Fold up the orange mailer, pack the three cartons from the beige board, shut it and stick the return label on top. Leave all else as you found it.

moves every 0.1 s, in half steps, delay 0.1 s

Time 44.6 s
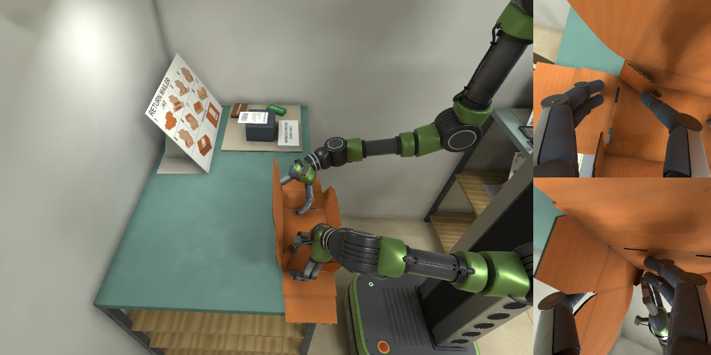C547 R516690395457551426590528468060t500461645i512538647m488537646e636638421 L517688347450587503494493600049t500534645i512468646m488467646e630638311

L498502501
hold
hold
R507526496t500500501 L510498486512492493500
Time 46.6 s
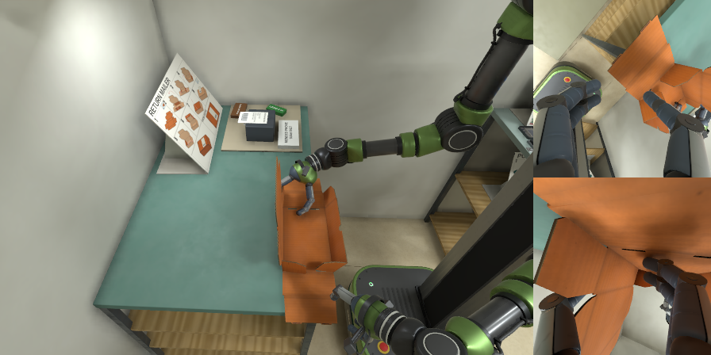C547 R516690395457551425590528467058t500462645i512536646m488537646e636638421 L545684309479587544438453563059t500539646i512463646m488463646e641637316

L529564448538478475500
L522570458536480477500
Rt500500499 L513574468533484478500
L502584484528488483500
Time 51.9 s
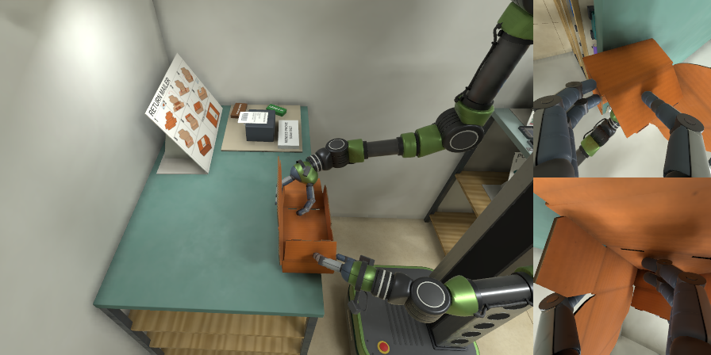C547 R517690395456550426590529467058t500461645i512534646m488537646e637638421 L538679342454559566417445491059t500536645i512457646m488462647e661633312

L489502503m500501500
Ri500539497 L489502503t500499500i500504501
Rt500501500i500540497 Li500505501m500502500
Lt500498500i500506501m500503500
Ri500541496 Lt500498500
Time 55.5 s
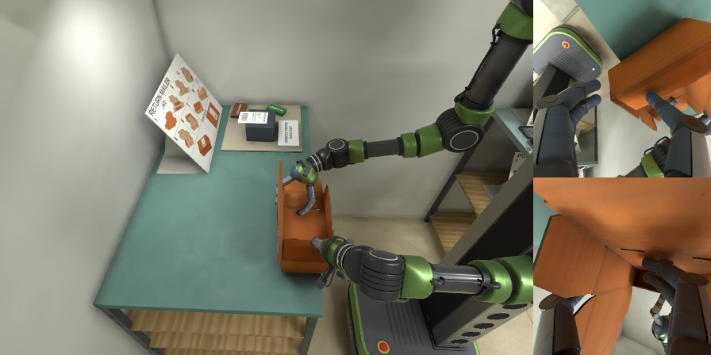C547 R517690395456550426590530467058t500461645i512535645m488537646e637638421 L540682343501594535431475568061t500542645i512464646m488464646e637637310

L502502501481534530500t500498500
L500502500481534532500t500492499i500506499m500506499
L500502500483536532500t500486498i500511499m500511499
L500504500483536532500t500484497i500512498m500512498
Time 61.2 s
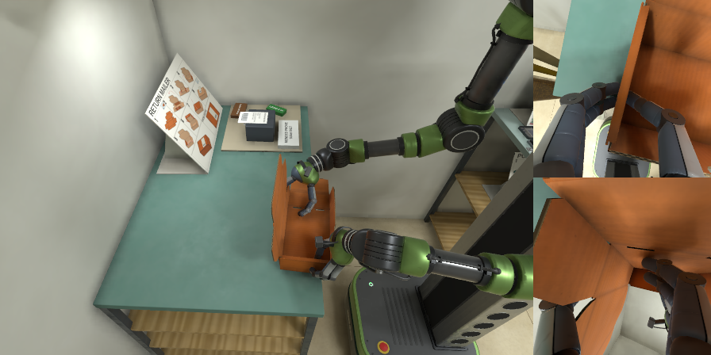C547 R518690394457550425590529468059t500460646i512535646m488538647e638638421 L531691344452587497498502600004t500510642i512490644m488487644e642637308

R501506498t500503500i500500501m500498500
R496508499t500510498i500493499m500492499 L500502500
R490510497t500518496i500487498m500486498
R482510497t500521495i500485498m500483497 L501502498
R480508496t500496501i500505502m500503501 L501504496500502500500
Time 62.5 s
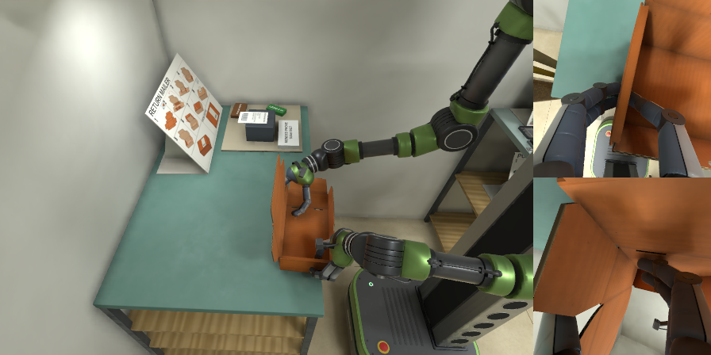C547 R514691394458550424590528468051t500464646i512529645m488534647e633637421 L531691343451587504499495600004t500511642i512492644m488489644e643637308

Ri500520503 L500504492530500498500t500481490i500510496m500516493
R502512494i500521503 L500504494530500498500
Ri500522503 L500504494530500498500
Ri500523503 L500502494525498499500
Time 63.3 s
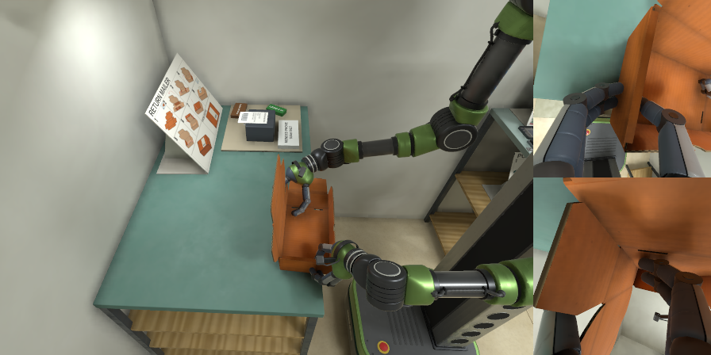C547 R513691395458550425591528468052t500464646i512531646m488534647e633637421 L531691343453585525499471596004t500513643i512494643m488488644e642637310

Ri500527502
Ri500528502 L501502498500498500500
L501504498492500500500
Ri500529502 L500504500483500501500
Ri500529501 L499506502477500502500
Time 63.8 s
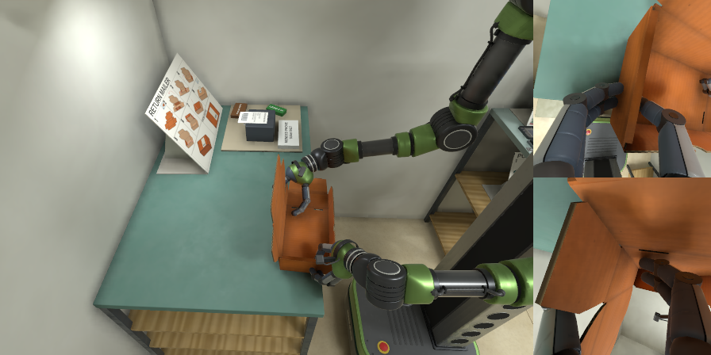C547 R513690395458550425590528468052t500464646i512531646m488534647e633637421 L531691343453585523499474597004t500512643i512494643m488488643e643637310

R506512493t500498500i500533500m500503500 L499506502474500503500
R509502498i500534500 L501508502472502503500
R513492512i500535499 L499508502472502503500
R516480540i500533498
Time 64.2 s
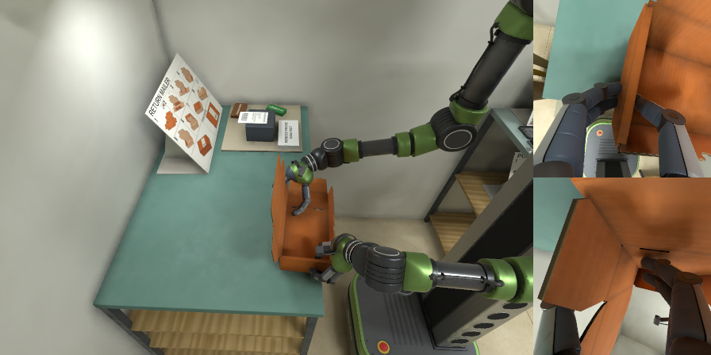C547 R514689395458550425590528468059t500462646i512540648m488537647e634638421 L531691343452587509501490600004t500511642i512492643m488489643e643637309

R517470571 L501508498
R520454599i500516497
R521442608503500503500t500505500i500507497m500495500
R531448590511496505500t500512500i500490500m500488500
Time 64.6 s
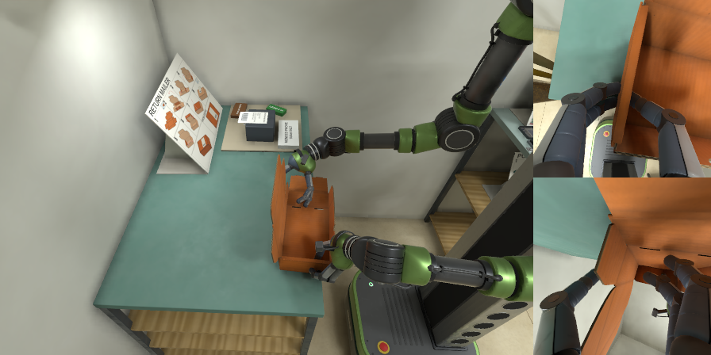C547 R517683408457551425590529468071t500463646i512565646m488536647e636638421 L531691343451587505501495600003t500511642i512491644m488489643e643637308

R539460559522492510500t500512500i500486501m500488500
R546476519531488515500t500507500i500484502m500493500
R551486489536484519500t500505500i500486501m500494500
R549492468540480520500i500487501
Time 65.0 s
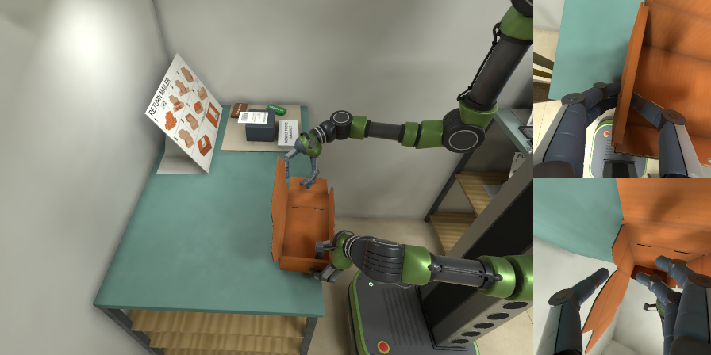C547 R523679415458558431589539478047t500474646i512550647m488526647e642638419 L531691343451587505501495600003t500511642i512491644m488489643e643637308

R544494454540476520500i500488500m500497500
R538496446538474521500i500488500
R533496441536472520500i500488500
R528496437535470522500i500488500
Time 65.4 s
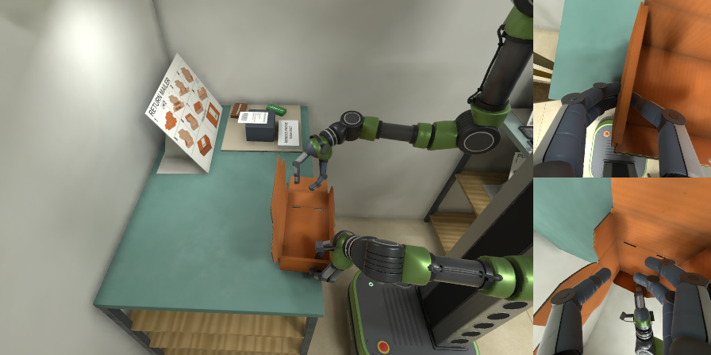C547 R530678407460568439586551500037t500476646i512536647m488523647e649637417 L531691343451587505501495600003t500511642i512491644m488489643e643637308

R525494432533468522500i500488500
R520494429533466522500t500503499i500499499m500498499
R516494428531466521500t500507498i500499499m500495499
R512496427531466523500t500499500i500496500m500501500
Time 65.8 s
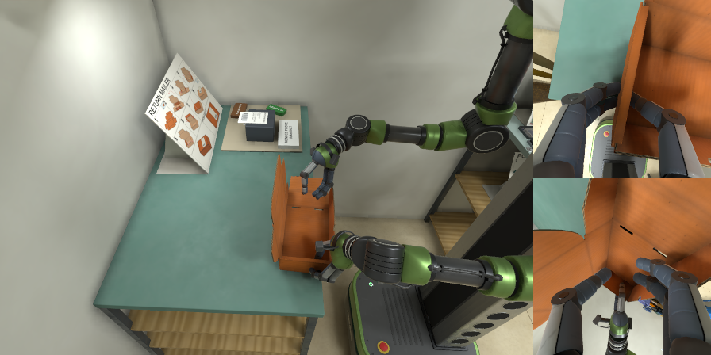C547 R533677396461574445577558525030t500478645i512529646m488521646e653636418 L531691343451587505501495600003t500511642i512491644m488489643e643637308

R510496426528464525500t500498500m500502500
R507496425526464524500t500496501
R503494424526464526500m500501500
R499494423526464526500
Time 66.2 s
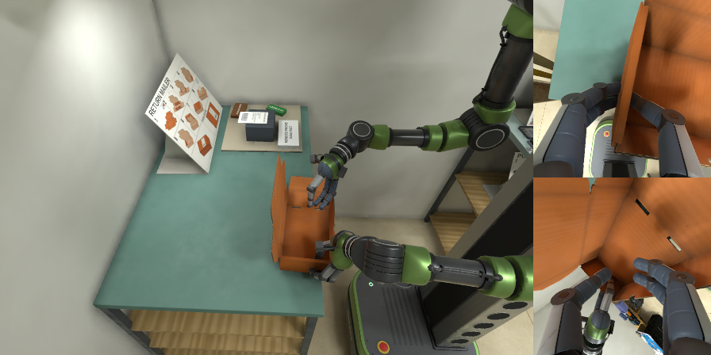C547 R534677385461578450562562549030t500476645i512524647m488523646e653636420 L531691343451587505501495600003t500511642i512491644m488489643e643637308

R496494424525466528500
R495496424525466528500
R490496424525466530500
R486496425523466529500
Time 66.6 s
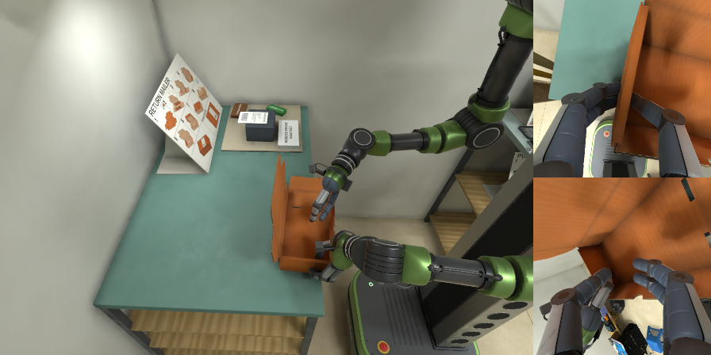C547 R533676373458579454541561568030t500476645i512523647m488523646e649637422 L531691343451587505501495600003t500511642i512491644m488489643e643637308

R481496426522468531500
R476496431524468534500
R471496434524470534500
R463496440523472536500
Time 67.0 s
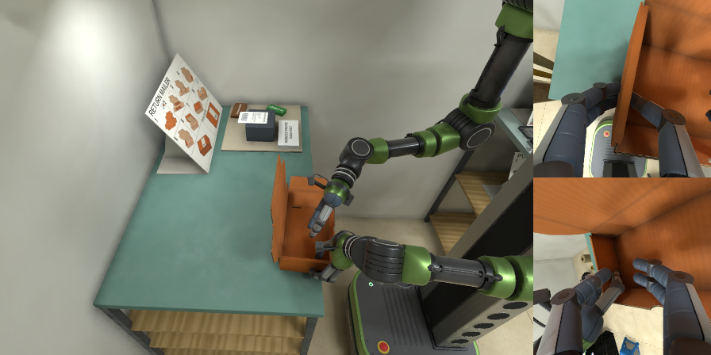C547 R529676361452577457517556581030t500476645i512523647m488523646e642637422 L531691343451587505501495600003t500511642i512491644m488489643e643637308

R459498447523474536500 Lt500481491i500510496
R454504458523478536500
R453512468522482531500
R458524478518486526500
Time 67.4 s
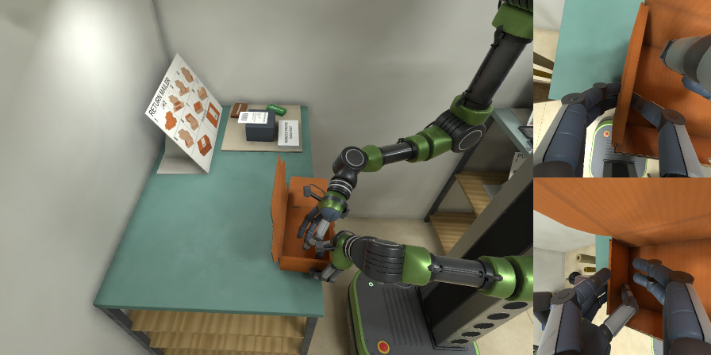C547 R522676354443572460496546589030t500476645i512523647m488523646e635638419 L531691343451587505501495600004t500511642i512491644m488489643e643637308

R467534484513490520500
R480538496 L502510499496500499500
R492538506 L502510499494500500500
R499534512 L502510501492500500500
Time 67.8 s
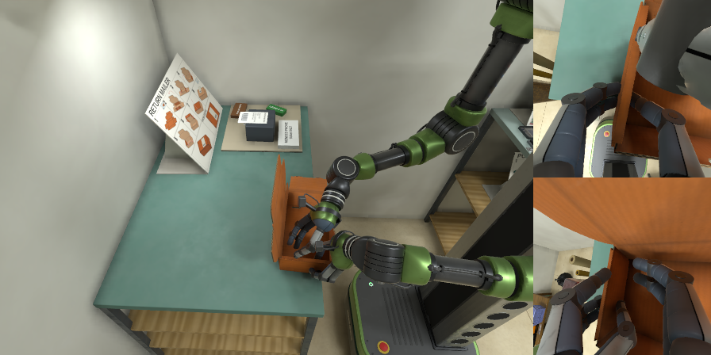C547 R518681353439569461488541591031t500475646i512523647m488523646e630637418 L531691343451587504501496600004t500511642i512491644m488489643e643637308

R502536515502500501500 L502510501492498500500
R503534511t500504500 L502510501492498500500
L501510498492500500500
Rt500510499
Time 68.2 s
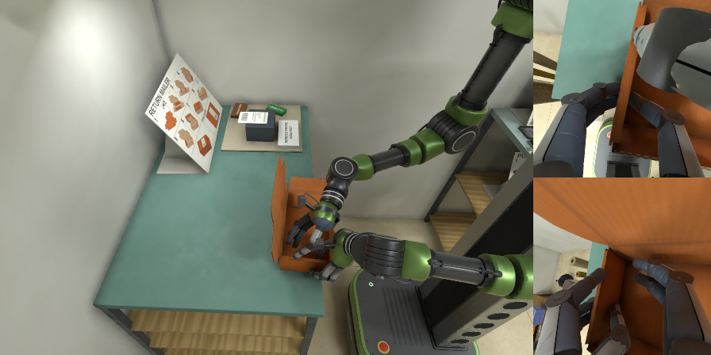C547 R517682354437567460487542590038t500468646i512523647m488523646e631637418 L531691343450587500501501600004t500510642i512491644m488489644e642637308

Rt500512499 L501510498
Rt500514498
Rt500516498
Rt500517497
Rt500519497
R504516501t500520496 L501510496503500497500
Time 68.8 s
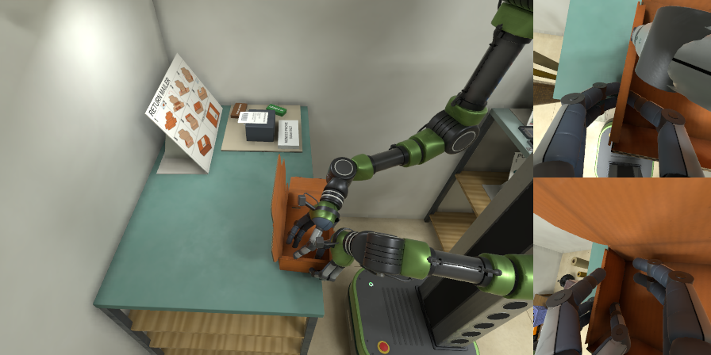C547 R518682354437566459487543589038t500469646i512523647m488523646e631637418 L531691343450587499501502600004t500510642i512491644m488489644e642637308

R504494501t500521496 L502510494507500498500
R502486499t500521495 L502508492509500496500
R502486492t500520495 L502508492511500497500
R502498492t500516495 L502508492
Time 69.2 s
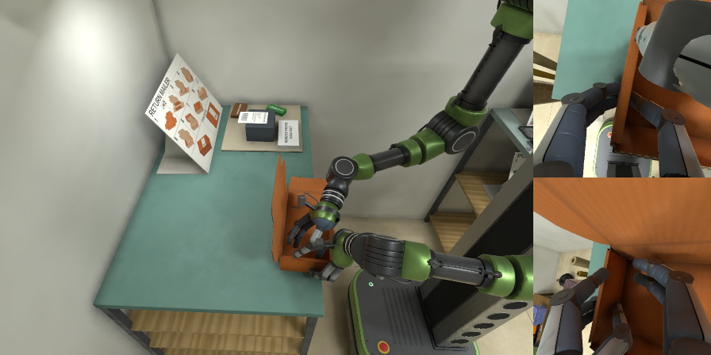C547 R518681354438568461488541590024t500482645i512523647m488523646e631637418 L531691343451587502501498600004t500511643i512491644m488489644e643637308

R502506494t500494501 L502508494
R503518503t500488503
R504524509t500487504 L503510497498500499500
R503526511t500492502 L502510499494500500500
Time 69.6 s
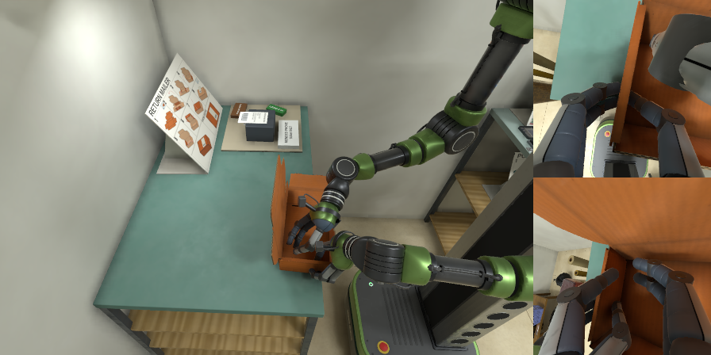C547 R518682354439569462488540591025t500481644i512523647m488523646e631637418 L531691343451587505501495600004t500511643i512491644m488489644e643637308

R503526513 L502510499492500500500
R504522509 L502510499492500500500
L503510497492500500500
hold
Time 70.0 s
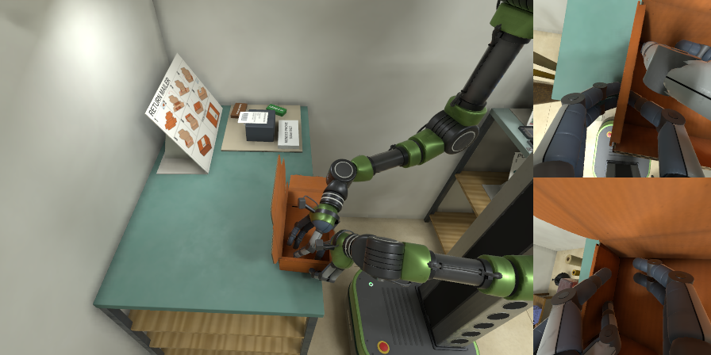C547 R518686355439569462488540591030t500476646i512523647m488523646e631637418 L531691343451587502502499600004t500511643i512491644m488489643e643637308

R500502500
hold
L501510496498498499500
hold
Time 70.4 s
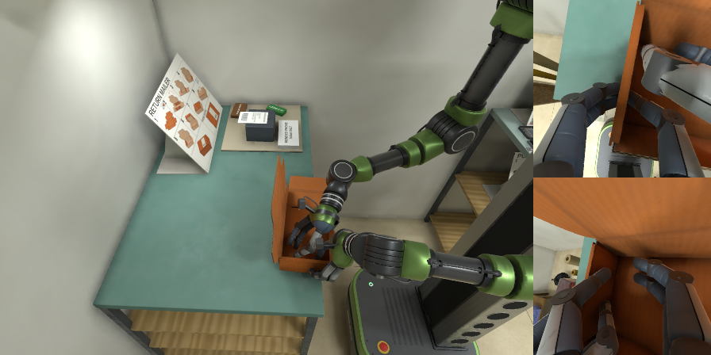C547 R518687356439569462488540591030t500476646i512523647m488523646e631637418 L531691343450587500502501600003t500511643i512491644m488489643e643637308

hold
hold
R501474498 L503510497502500499500
R501454496 L503510497507500498500
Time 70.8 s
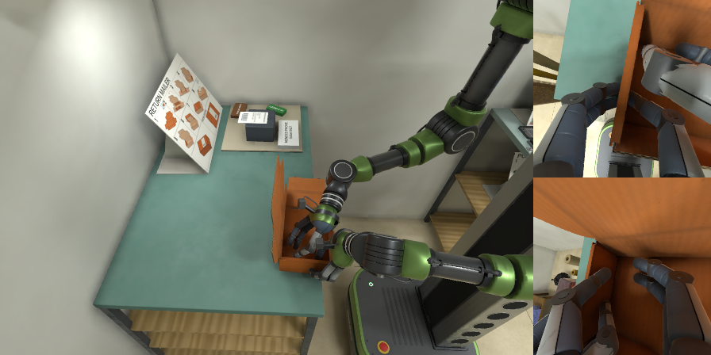C547 R518687356439569462488540591030t500476646i512523647m488523646e631637418 L531691343450587499501501600003t500511643i512491644m488489643e643637308

R499454483 L503508497511498497500
R498472470500498500500 L503508497511498497500
R497496472
R500514485
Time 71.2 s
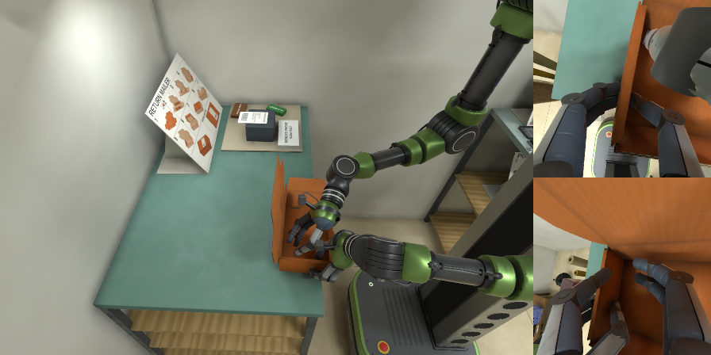C547 R518680353439569461488540591030t500476646i512523647m488523646e630637418 L531691343451587503500496600004t500511643i512491644m488489644e643637308

R502524501 L504508499
R504530509 L504510499496500499500
R504538516t500502500 L504510501494500500500
R506544516 L504510501492500500500
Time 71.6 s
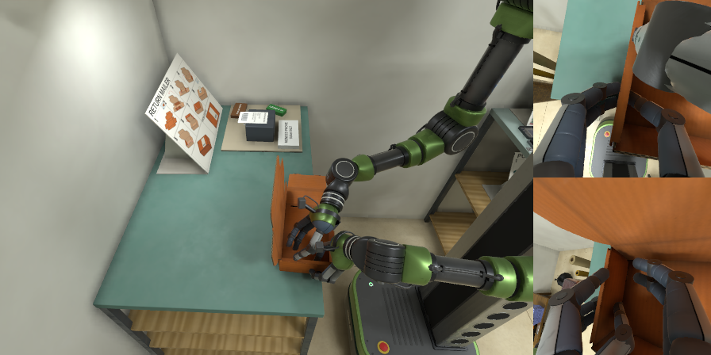C547 R517682352438568460487541590035t500471646i512523647m488523646e630637418 L531691343451587503500496600004t500511643i512491644m488489644e643637308

R507544512t500507499 L504510501492500500500
Rt500511499 L504510501492500498500t500481490i500512495m500515494
Rt500515498
Rt500518498
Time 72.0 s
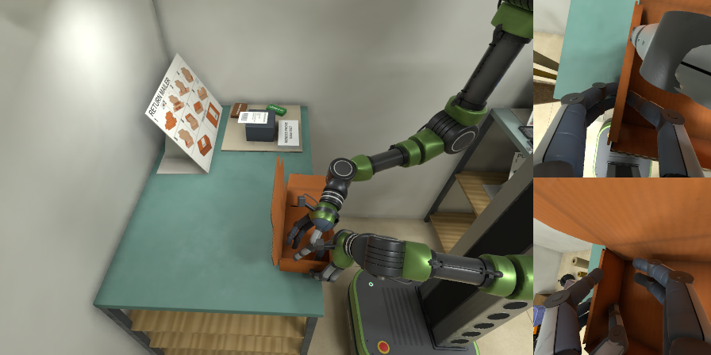C547 R517683354437566458487544589041t500465647i512523647m488523646e630637418 L531691343450587499500501600004t500510642i512490644m488489644e642637308

Rt500521497
Rt500522497
Rt500524496
Rt500525495
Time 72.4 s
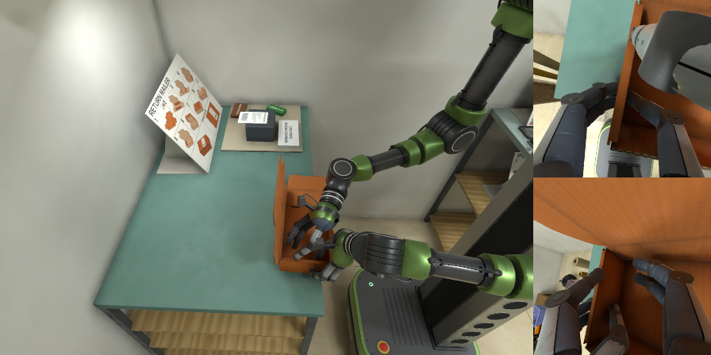C547 R517682354437565458487544589039t500467647i512523647m488523646e630637418 L531691343450587499500501600004t500510642i512490644m488489644e642637308

Rt500525495
R505528497t500526494
R505508491t500526493
R512484501t500526493 Lt500490496i500506498m500508497
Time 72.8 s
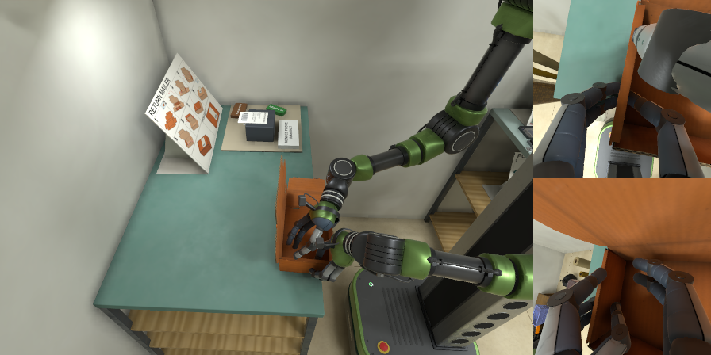C547 R518682354438566458487544589035t500471647i512523647m488523646e630637418 L531691343450587499500502600004t500510643i512491644m488489644e642637308

R528460527t500525493 L503506497t500499500i500500501m500501500
R544434558510500494500t500512495i500508500m500509500 L503504497t500501500i500498500m500498500
R552408575508502492500t500484502i500510500m500510500 Lt500502500i500497500m500497500
R560404588512506487500t500474505 Lt500503500i500496500m500496500
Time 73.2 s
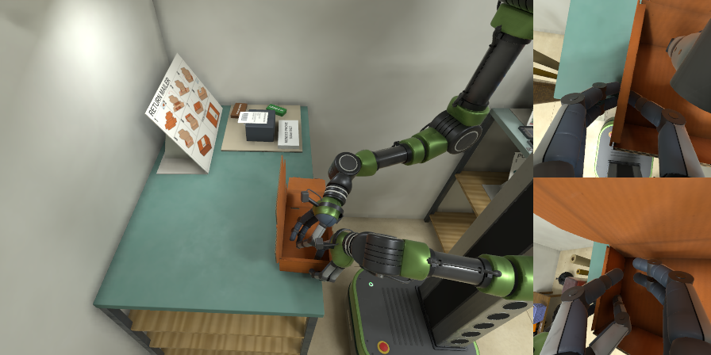C547 R522675358440569461488541591017t500492641i512526647m488526646e638638420 L531692343451587499500501600007t500513643i512489644m488487644e643637308

R567410594514508481500t500477504 Lt500509501i500490501m500491501
R573428604515510477500 Lt500521502i500481502m500482502
R577448611516512473500 Li500482502
R579474618517514469500 Lt500513501
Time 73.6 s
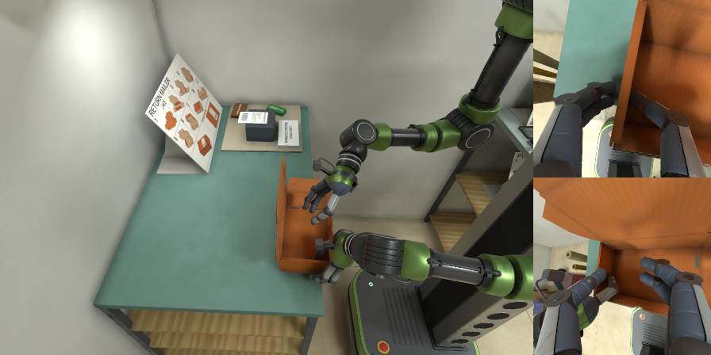C547 R532662373445577468495535593049t500467645i512533647m488533646e647637422 L531692343451587499500501600032t500525645i512477646m488476645e643637308

R580498620517516469500 Lm500494501
R579522618516518467500 Li500497500
R578544613513518468500
R574564606513518468500
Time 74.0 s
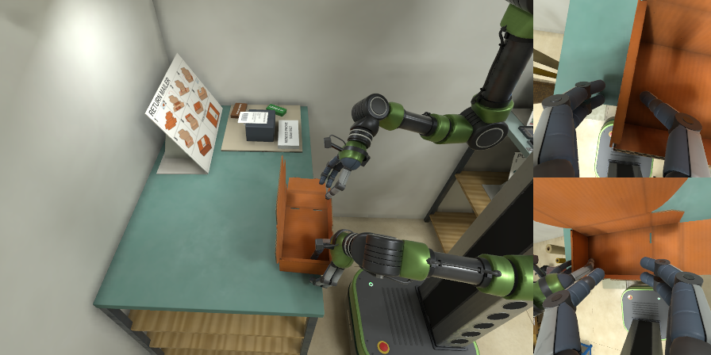C547 R545662392457588479509527596050t500466645i512533647m488533646e656636420 L531692343451587499500501600049t500534645i512468646m488468647e643637308

R569580601513518468500
R564596591513518468500
R556608582511518468500
R544594564510516474500 L502500501
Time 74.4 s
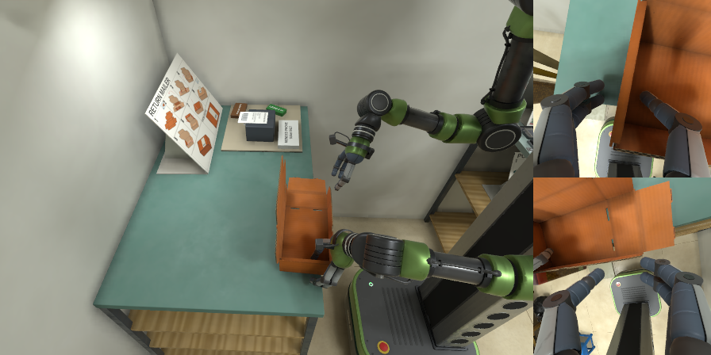C547 R556675409471595489522518596050t500466645i512533647m488533646e660635416 L531692343451587499500501600049t500534645i512467646m488468647e643637308

R528562539
hold
R507510506501502496500
hold
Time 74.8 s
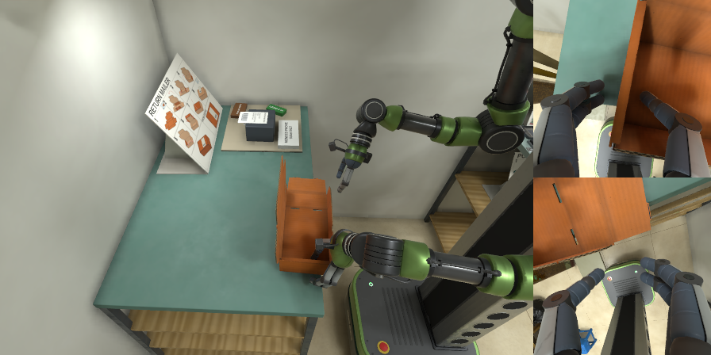C547 R560685415480598493529513595050t500466645i512533647m488533646e661635415 L531692343451587499500501600049t500534645i512467646m488468647e643637308

hold
L506458500
L511418499
L513390504
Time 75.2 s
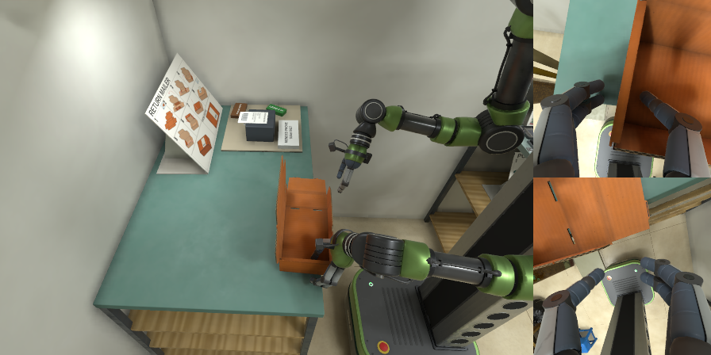C547 R561685415481598493529512595050t500466645i512533647m488533646e660635415 L531689343451587499500501600049t500534645i512467646m488467647e643637308

L510390515498502499500
L498416543494506498500
L486448571490510497500
L476484591488514497500
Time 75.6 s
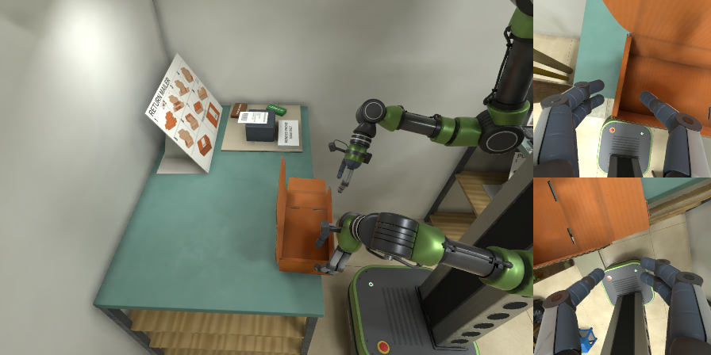C547 R561685415481598493529512595050t500466645i512533647m488533646e660635415 L532673346451587499502503600049t500534645i512467646m488467647e640637308

L471512594490514497500
L472548571
L476576541496506499500
L481594517
